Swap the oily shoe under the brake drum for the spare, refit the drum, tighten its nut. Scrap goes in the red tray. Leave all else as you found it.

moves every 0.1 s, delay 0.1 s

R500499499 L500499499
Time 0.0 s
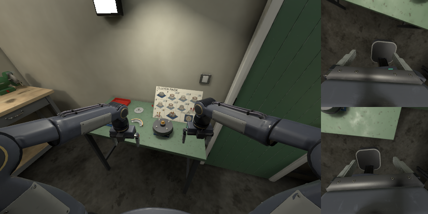C536 R547622337500600500600500493110e578541269 L456626337500600500600500493110e427539270

B501502498
B503509493
B506518485
B509527477
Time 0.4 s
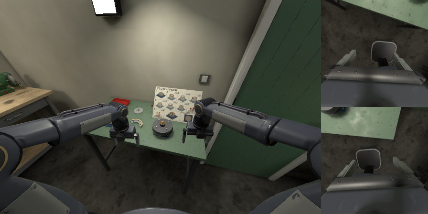C536 R546622337500600500600500493110e578541269 L456626337500600500600500493110e427539269

B512535470
L499500499 B515543464
B517549458
B520555452
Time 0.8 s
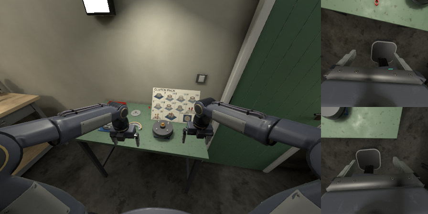C536 R546622337500600500600500493110e580541269 L456626337500600500600500493110e429539268

B522561447
B524566444
B525567442
B526568441
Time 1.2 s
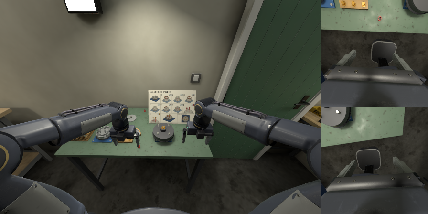C536 R547621337500600500600500493110e581541269 L456626337500600500600500493110e430539268

B526570439
B525568441
B525566443
B524563445
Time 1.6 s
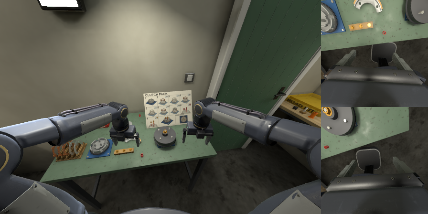C536 R547621337500600500600500493110e579541269 L456626337500600500600500493110e428539270

B522560448
B519555453
B517548459
B514540465
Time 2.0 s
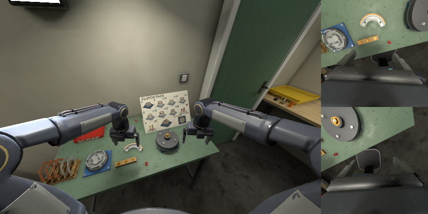C536 R547621337500600500600500493110e581541269 L456626337500600500600500493110e430539268

B511532473
B508525479
B505516487
hold
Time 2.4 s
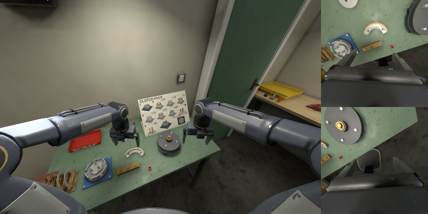C536 R547621337500600500600500493110e579541268 L456626337500600500600500493110e428539270

hold
hold
R491504508500509500460
R480509517500519500460
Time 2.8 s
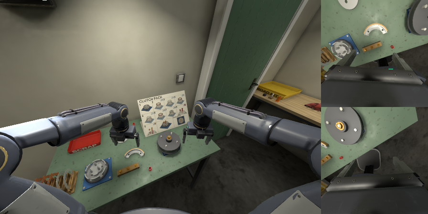C536 R546621337500600500600500492110e578541269 L456626337500600500600500493110e427539270

R473514523500532500460
R473514524500541500460
R472514524501547500460
R472513524501549500460
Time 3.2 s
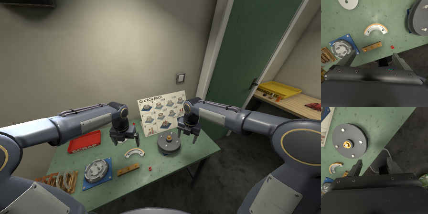C536 R535628348500600500580500440070e570544283 L456626337500600500600500493110e427539270

R473513524501548500500
R473513524500547500500
R473514525500548500500
R473514524501547500500
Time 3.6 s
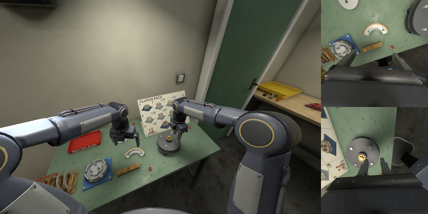C536 R523634358500600499524499403034e557548294 L456626337500600500600500493110e427539270

R476512521501535500500
R480510517501522500500
R488506510501510500500
hold
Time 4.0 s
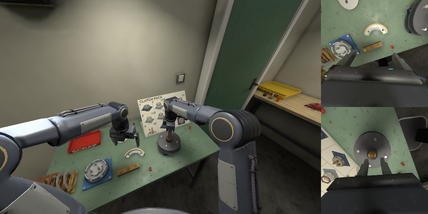C536 R515638366501600500489500401034e549552299 L456626337500600500600500493110e427539270

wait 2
R501499499
hold
R501498499
hold
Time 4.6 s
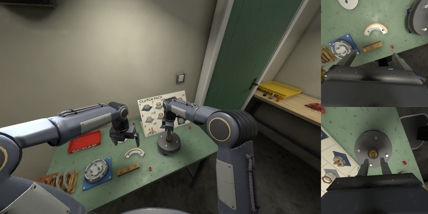C536 R515638366501600500488500401034e548553300 L456626337500600500600500493110e427539270

hold
R501499499
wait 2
R503511501500501500500
R505522503500502500500
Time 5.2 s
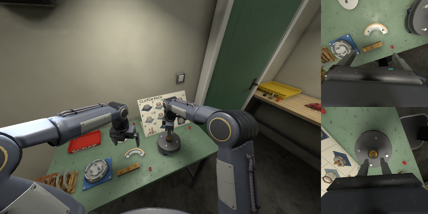C536 R515638366501600500488500401034e548553300 L456626337500600500600500493110e427539270

R505528502
R502524500
R500516498
R501508499
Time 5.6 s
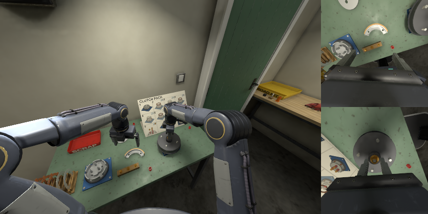C536 R516648367501600500487500401034e547556303 L456626337500600500600500493110e427539270

hold
hold
R500499499500500501466
hold
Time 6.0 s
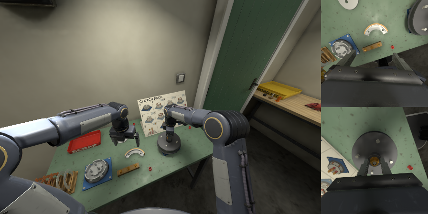C536 R517650367501600500487500401034e547556304 L456626337500600500600500493110e427539270

hold
hold
hold
hold
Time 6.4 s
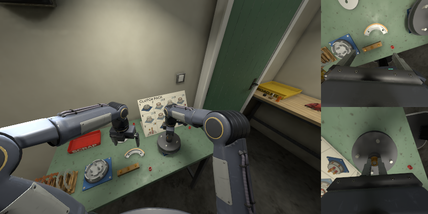C536 R517649367500600500487500401018e548556304 L456626337500600500600500493110e427539269

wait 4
R500499498
hold
hold
R499499498500477500500
R499499498500454500500e514505507
R499499498500443500500
R500499498500443500500
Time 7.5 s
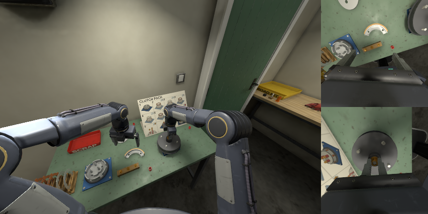C536 R517650367500600500527500404018e550557304 L456626337500600500600500493110e427539269

R500499497500442500500
R500499497500442500500
R500499497500441500500
R500499496499441500500
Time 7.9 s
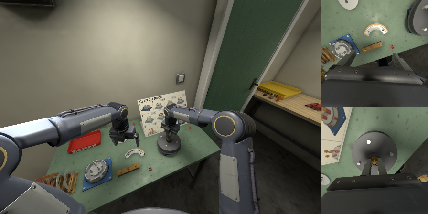C536 R516650367500600501588500453018e556559306 L456627337500600500600500493110e427539269

R500499496499442500500e515511508
R501499496499442500500
R501499496499441499500
R502499496499441499500
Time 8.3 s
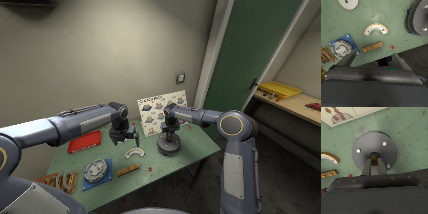C536 R516649367499600501595500532018e562562309 L456626337500600500600500493110e427539269

R502499496499442499500
R502499496499442500500
R503499497499442499500
R503499497500441499500e512513508
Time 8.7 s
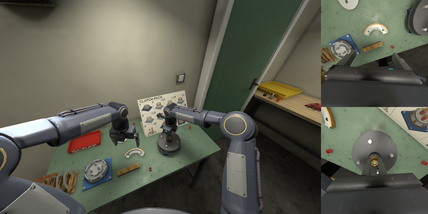C536 R516649367499600500541500591018e566565311 L456626337500600500600500493110e427539269

R503499497500442499500
R503499498500443499500
R503499498500441499500
R503499498500442499500
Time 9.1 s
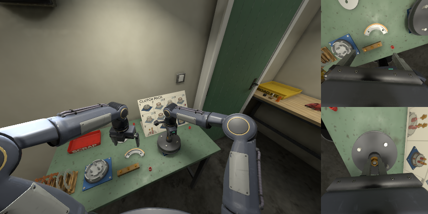C536 R516649367500600500453500588018e571571314 L456626337500600500600500493110e427539269

R503499499500441500500
R503499499500441500500e509514507
R502500499500442499500
R502500499500446500511
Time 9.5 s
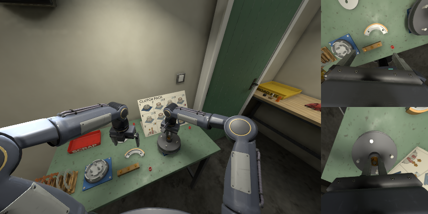C536 R516649367500600500403500525018e574576316 L456626337500600500600500493110e427539270

R502500500500465500500
R502500500500486500500
hold
hold
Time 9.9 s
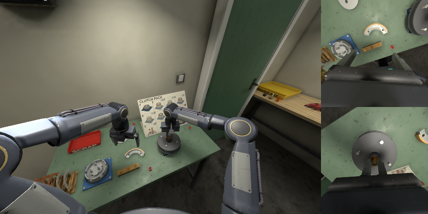C536 R516649367500600500400500494023e575577317 L456627337500600500600500493110e427539270

R500499499
hold
hold
hold
R500499499500524500500
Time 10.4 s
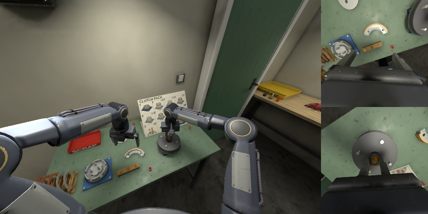C536 R516649367500600500400500494029e575577317 L456627337500600500600500493110e427539270

R500499499500548500500e495493497
R500499499500561500500
R501500499500561499500
R500499499500561499500
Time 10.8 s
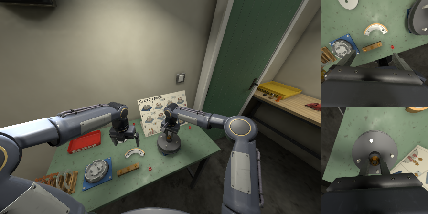C536 R516649367500600499416500555029e574574316 L456626337500600500600500493110e427539270

R500499499500562500500e492490495
R500499499501561500500
R501500499500563500500
R500499499500563500500
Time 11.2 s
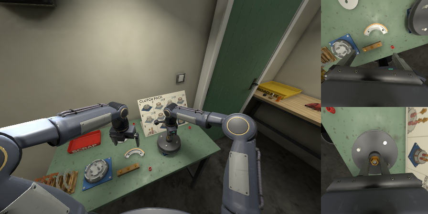C536 R516649367500600500489500599029e570569313 L456626337500600500600500493110e427539269

R500499499500561500500e491492496
R500499499500561500500
R501499498500562500500
R501499499500562500500
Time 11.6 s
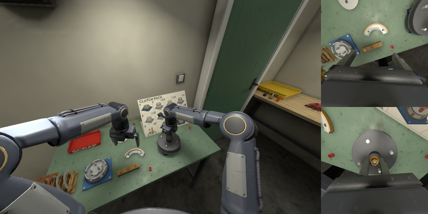C536 R516649367500600500577500564029e564564311 L456626337500600500600500493110e427539269

R500499499500561500500
R500499499500562500500
R500499499500561500500e488494495
R501499499500562500500
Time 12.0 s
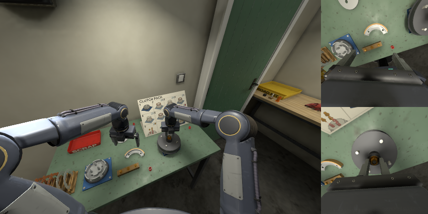C536 R516649367500600500599500483029e559560308 L456626337500600500600500493110e427539270

R501500499500562500500
R500499499500561500500
R500499499500561500500
R500499499500562500500
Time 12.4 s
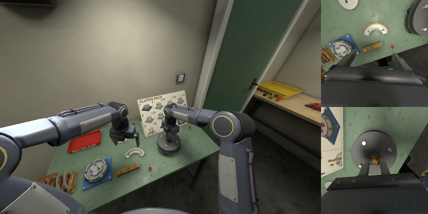C536 R516649367500600500550500413029e553558306 L456626337500600500600500493110e427539269

R501499499500561500500e487495496
R501499499500562500500
R501500499500558500500
R500500498500536500500
